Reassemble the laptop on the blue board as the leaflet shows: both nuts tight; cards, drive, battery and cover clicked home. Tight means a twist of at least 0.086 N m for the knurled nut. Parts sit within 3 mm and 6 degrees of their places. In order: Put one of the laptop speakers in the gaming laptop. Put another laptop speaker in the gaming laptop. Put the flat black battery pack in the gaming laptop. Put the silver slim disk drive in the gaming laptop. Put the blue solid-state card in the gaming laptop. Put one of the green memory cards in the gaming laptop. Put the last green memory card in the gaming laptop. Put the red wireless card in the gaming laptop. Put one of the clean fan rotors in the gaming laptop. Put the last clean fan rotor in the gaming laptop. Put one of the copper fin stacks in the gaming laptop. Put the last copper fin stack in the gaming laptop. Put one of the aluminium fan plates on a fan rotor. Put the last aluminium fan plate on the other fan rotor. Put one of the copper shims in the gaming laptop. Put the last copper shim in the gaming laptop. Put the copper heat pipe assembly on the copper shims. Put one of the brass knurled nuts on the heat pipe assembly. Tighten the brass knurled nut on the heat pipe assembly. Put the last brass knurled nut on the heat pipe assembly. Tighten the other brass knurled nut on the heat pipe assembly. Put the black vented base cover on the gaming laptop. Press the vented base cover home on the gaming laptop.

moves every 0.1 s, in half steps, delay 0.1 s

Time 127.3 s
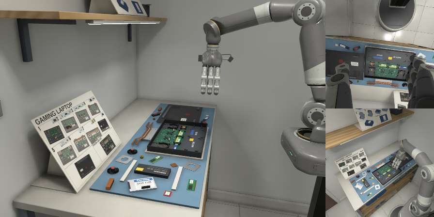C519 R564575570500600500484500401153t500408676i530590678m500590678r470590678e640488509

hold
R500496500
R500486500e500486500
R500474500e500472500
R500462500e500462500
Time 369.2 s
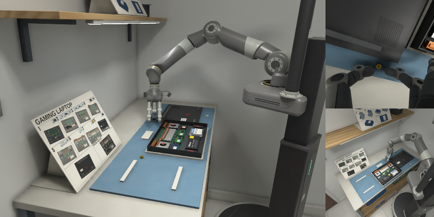C519 R493639628500600495503495400024t500475658i530625657m500522660r470625657e574513623

R500522500500500500500
R498516499
R500506500
R502500501
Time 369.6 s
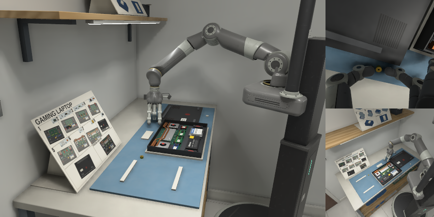C519 R493643628500600495503495400024t500475658i530625657m500522660r470625657e573515623

hold
hold
hold
Rt500506500m500495500
hold
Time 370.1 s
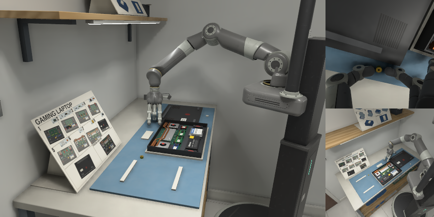C519 R494643628500600495503495400024t500475658i530625657m500522660r470625657e573515623

Rm500495500
Rt500504500m500495500
Rm500495500
Rt500503500m500495500
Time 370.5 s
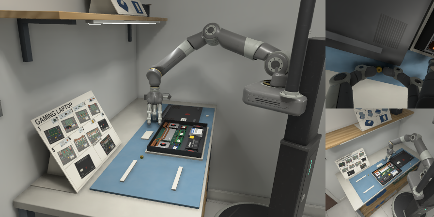C519 R494643628500600495503495400012t500481658i530625657m500516660r470625657e573515623

Rt500503500m500495500
Rt500501499i500499501m500497498r500499501
Rt500502498i500496504m500495497r500496504
Rt500503498i500494505m500494497r500494505
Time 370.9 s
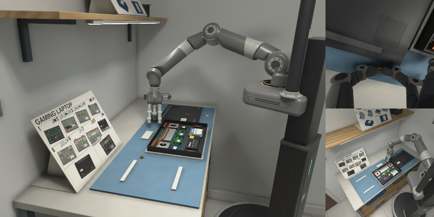C519 R494643628500600495503495400009t500482658i530625657m500514660r470624657e573515623

R500494500i500495504r500493505
R500482500m500494498r500497503
R500474500t500504498i500496503m500494497r500496503
R500478500t500505497i500494504m500493496r500495504
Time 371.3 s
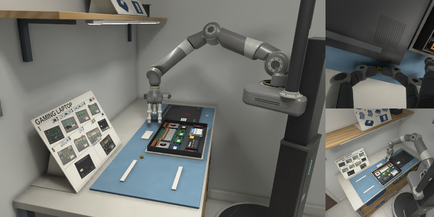C519 R494640628500600495503495400008t500482658i530619662m500513660r470619662e574513623

R500486500t500506497i500493505m500492496r500495504
R500492500i500494504m500491496r500495503
R500494500t500507497i500496503m500490495r500496503
Ri500496503
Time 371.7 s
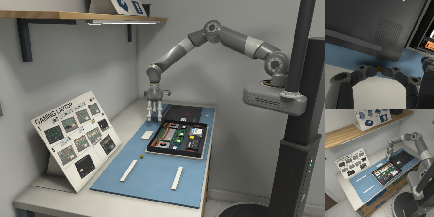C519 R494637628500600495503495400007t500482658i530612667m500513660r470612667e574512623

Rt500508496i500496502m500488494r500496502
hold
Rt500509495i500497502m500487492r500497502
Ri500497502m500486492r500497502
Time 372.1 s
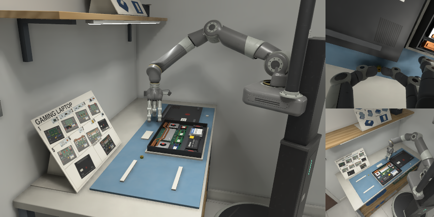C519 R494637628500600495503495400007t500482658i530607669m500513661r470608669e574512623

Rt500510494i500496502m500485491r500496503
hold
Rt500511494i500497502m500484490r500496502
Ri500511493r500511493
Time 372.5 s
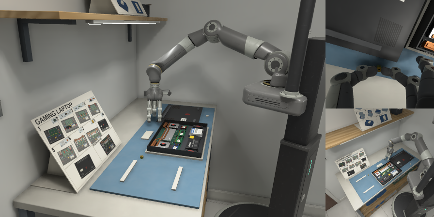C519 R494637628500600495503495400007t500482658i530603672m500513661r470604672e574512623

Rr500511493
Ri500511493r500511493
Ri500511492r500510492
Ri500509493r500509493
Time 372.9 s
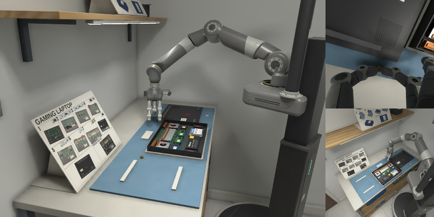C519 R494637628500600495503495400007t500483659i530616664m500513661r470616664e574512623

Ri500508493r500509493
Ri500506495r500507494
hold
hold
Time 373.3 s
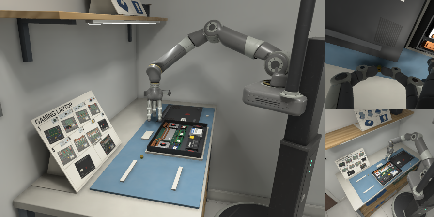C519 R494637628500600495503495400007t500483659i530625657m500513661r470625657e574512623

hold
R504478493
R510458483500494500500e516466499
R522460460500468500500e520460498
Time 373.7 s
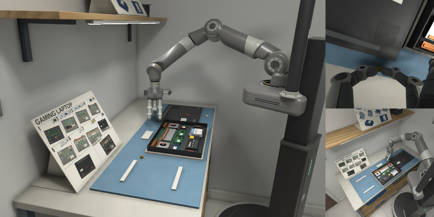C519 R494632626500600495505495400007t500483659i530625656m500513661r470626656e576508622

R536478438500440500500e517462495
R546490420500426500500e514464492
R551496410499422498500e511468488
R552500406499420498500e506474486
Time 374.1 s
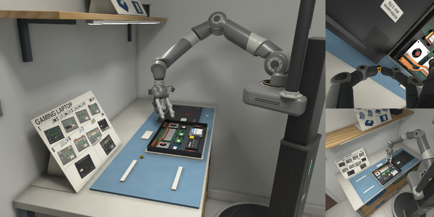C519 R504629609502600496554495416007t500483659i530625656m500513661r470626656e579499621

R552502406500420500500e503476482
R552500406500422500500e503476480
R553498408499422498500e498480478
R548500413499428498500e496484478
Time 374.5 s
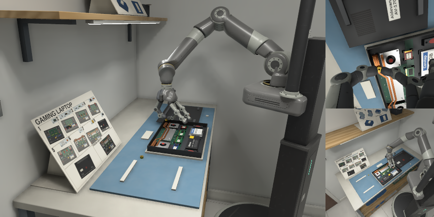C519 R515629588504600498593495463007t500483659i530625656m500513661r470626656e580494616

R541502426500436500500e494488479
R530504446500452500500e494496485
R520510467499470498500
R510514483499486498500
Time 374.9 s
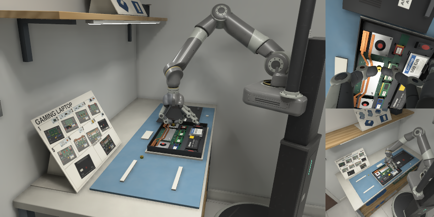C519 R522631576505600501600495501007t500483659i530625656m500513661r470626656e579492612

R504516493
R503512497
R502506499
hold
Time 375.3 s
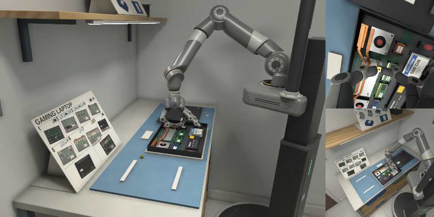C519 R522633575505600501600495502007t500483659i530625656m500513661r470626656e577494612

R498502501
hold
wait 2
R499498502
R497498503
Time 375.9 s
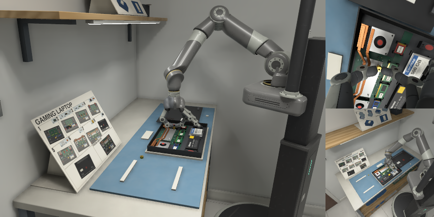C519 R522634575505600501600495502007t500483659i530625656m500513661r470626656e577494612

R497500503
hold
R500500500
hold
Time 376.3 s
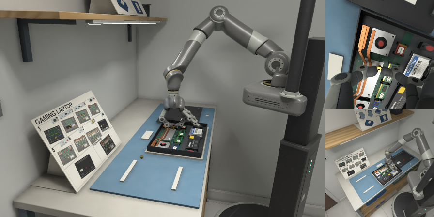C519 R522634575505600501600495502007t500483659i530625656m500513661r470626656e577494612

hold
R502500499498500501500
R502504499
R502510499
R500514500
hold
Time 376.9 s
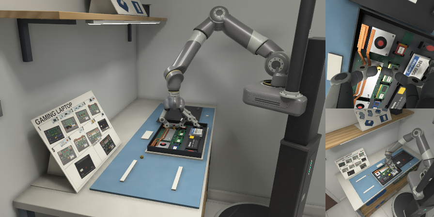C519 R522635575505600500600495502007t500483659i530625656m500513661r470626656e576496613

hold
hold
R500504500500498500500
hold
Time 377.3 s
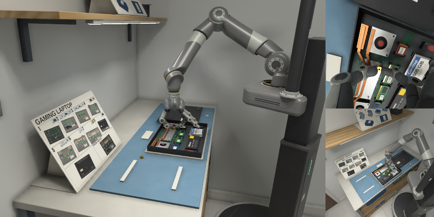C519 R522635575505600500600495503007t500483658i530625656m500513661r470626656e576495613

hold
R502504499500532500500
R502504499500568500500
R502504499499590498500e493470454
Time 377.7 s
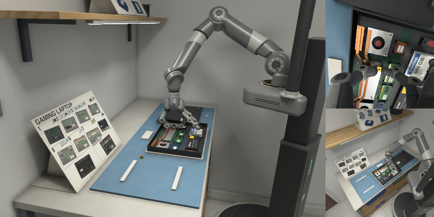C519 R522635575504600499598496478007t500483658i530625656m500513661r470626656e577494612

R501504498500602500500e493462440
R501504498500608500500
R499504498498610501500
R499504498500608500500
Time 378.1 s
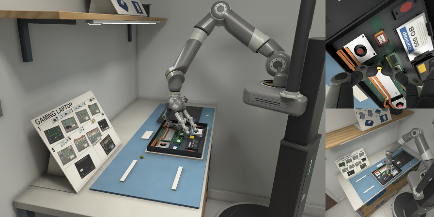C519 R522635575501600495552495415007t500483658i530625656m500513661r470626656e576488602

R499504498499608498500
R499504498499610498500e494480452
R499504498500612500500
R499504498500614500500
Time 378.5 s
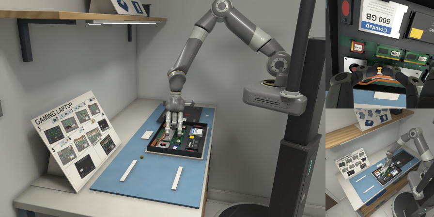C519 R522635574498600495471495405007t500483658i530625656m500513661r470626656e575483592

R500504500500614500500
R498504501500614500500
R498504501500614500500
R498504501500614500500
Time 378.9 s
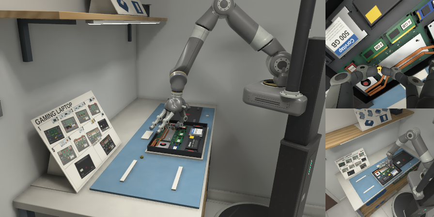C519 R521635574495600499404495472007t500483658i530625656m500513661r470626656e574481579

R498504501500614500500
R498504501500614500500
R501504502500614500500
R501504502502612499500
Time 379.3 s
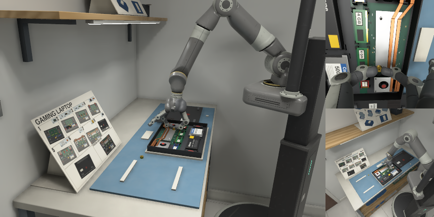C519 R521635575496600502411495546007t500483658i530625656m500513661r470626656e573481566

R501504502502614499500
R501504502500614500500
R501504502500614500500
R501504502502614499500
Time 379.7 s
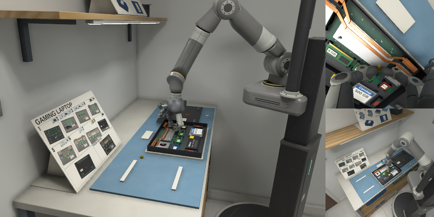C519 R521635575499600504478496597007t500483658i530625656m500513661r470626656e571483553

R502504501502614499500
R502504501500614500500
R502504501500614500500
R502504499500614500500
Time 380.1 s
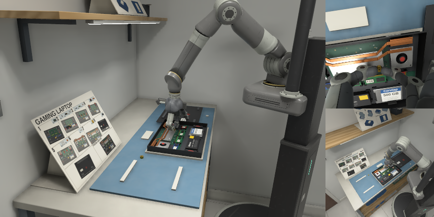C519 R521636575503600503561496579007t500483658i530625656m500513661r470626656e571488542

R502504499500614500500
R502504499500614500500
R502504499499614498500
R502504499499614498500
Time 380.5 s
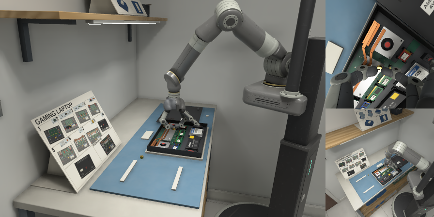C519 R522636575504600499600496505007t500483658i530625656m500513661r470626656e570494532

R502504499500612500500
R501504498500600500500
R499504498499580498500
R500504500499550498500
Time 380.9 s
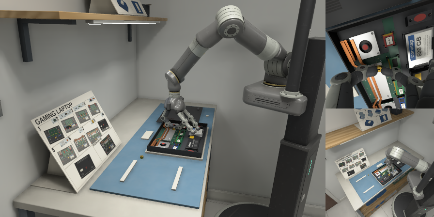C519 R522636575503600496576495436007t500483658i530625656m500513661r470626656e570500524

R500504500500520500500
hold
hold
R500504500500498500500t500507496i500501499m500489494r500501499
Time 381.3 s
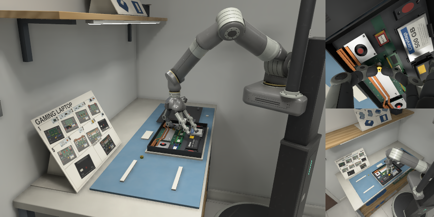C519 R522636575503600496570495429007t500483658i530625656m500513661r470626656e570501523

R500504500500496500500t500502499i500501500m500497499r500501500
R500504500500496500500t500499500m500501500r500499500
R500504500500490500500t500497500i500499500m500502500r500500501
R500504500499464498500t500495500i500499501m500504500r500500501
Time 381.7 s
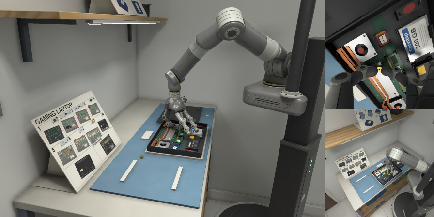C519 R522636575503600496573496432008t500482658i530626656m500514660r470626656e570501524

R500502500499434498500t500494500m500506500
R500500500499408498500t500496500m500506500r500499501
R501500502500394500500t500499500m500503500
R500500500500388500500t500501500
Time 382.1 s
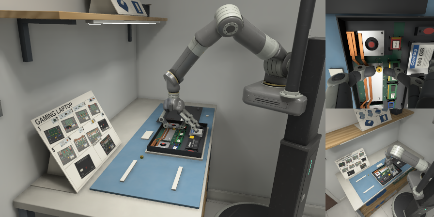C519 R522636575505600499599495491019t500477658i530625656m500520660r470626656e569496530

R500500500501386498500m500499500r500499501
R500498500501388498500
R500498500500388500500
R501500502500386500500
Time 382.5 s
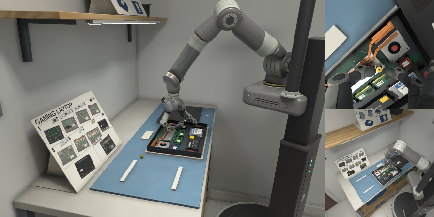C519 R522636575504600505562494578017t500479658i530625656m500519660r470625657e570490539

R499500502500388500500
R498500501500388500500
R500500500502386499500
R500500500500388500500
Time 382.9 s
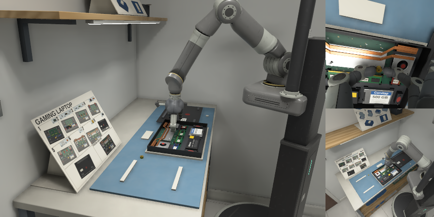C519 R521636575499600507478493597017t500479658i530625656m500519660r470625657e571484549

R499500498500388500500
R500500500500388500500
R499498498499388498500
R500500500499388498500
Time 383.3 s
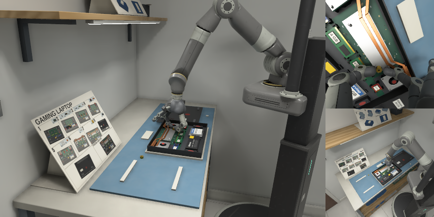C519 R521636575494600504411493546017t500479658i530625656m500519660r470625657e572481563

R500500500498388501500
R502500499498388501500
R502500499499388498500
R502500499499386498500
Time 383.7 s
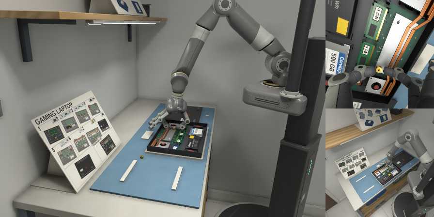C519 R521636574493600499404493471017t500479658i530625656m500519660r470625657e573481578

R500500500498386501500
R502500499498388501500
R502500499499388498500
R500500500499390498500e502520549
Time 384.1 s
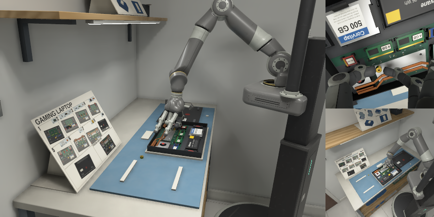C519 R521636574497600494462493408017t500479658i530625656m500519660r470625657e575484594

R502502501500392500500
R502502501500392500500
R502500501500394500500
R501500502500394500500
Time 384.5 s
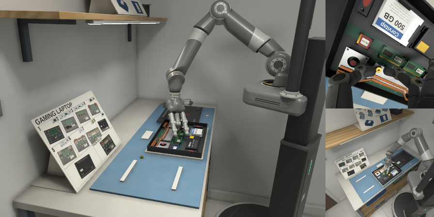C519 R522636574503600494543493410017t500479658i530625656m500519660r470625657e575489602

R501500502499392498500
R501500502499392498500
R500502500500392500500
R500500500500402500500
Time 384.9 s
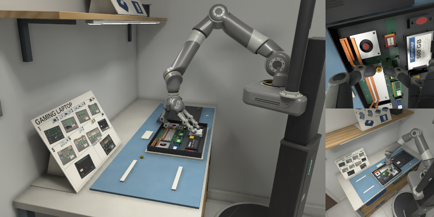C519 R522636575507600498596493472017t500479658i530625656m500519660r470625657e575493608

R502500499500420500500
R501500502500448500500
R501500502500478500500
R500500500
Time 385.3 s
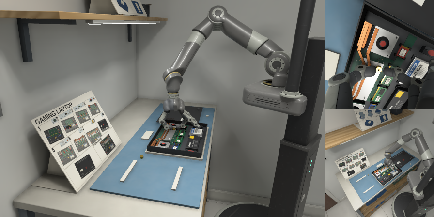C519 R522636575507600501599493513017t500479658i530625656m500519660r470625657e575495609

hold
Rm500499500
R500498500t500505500m500495500
R500496500
R500496500m500495500
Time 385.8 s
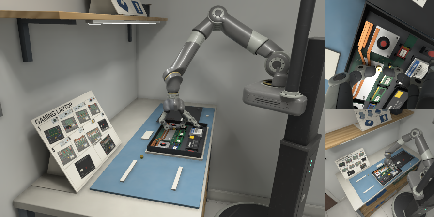C519 R522636575507600501599493513010t500482658i530625656m500515660r470625657e575494609

Rt500499500m500495500
Rm500495500
Rt500500499m500499499
R500500500501500502500t500504498i500497503m500496497r500498501
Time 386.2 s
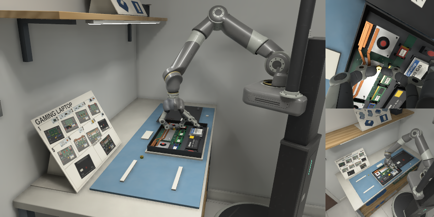C519 R522636575507600501599493513009t500480658i530625656m500512661r470625657e575494609

Rt500505498i500495504m500496497r500497502
Ri500495504m500495497r500497502
Rm500494497r500496503
Rt500505498i500497502m500493497r500496503
Ri500497503m500492496r500496503
